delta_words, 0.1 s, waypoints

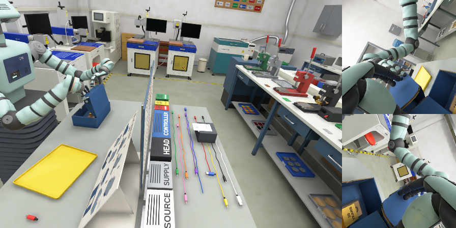R -450 498 960, 23 90 36, -33 -28 90, 77, tips 12 -5 105, 17 83 105, 3 86 105. L -437 490 1095, 12 83 -55, 34 49 80, 75, tips 13 5 105, 18 -83 106, 4 -83 105. Base. Camera 1538, 5 51 86, 99 -11 0

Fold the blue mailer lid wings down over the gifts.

R right 1 down 1 near 3 ccw 1 close 16t500503500i500500500m502495500 L right 11 up 4 tipnear 3 ccw 9 tipleft 9 close 1t499499500i500500500m500500500 B500500500
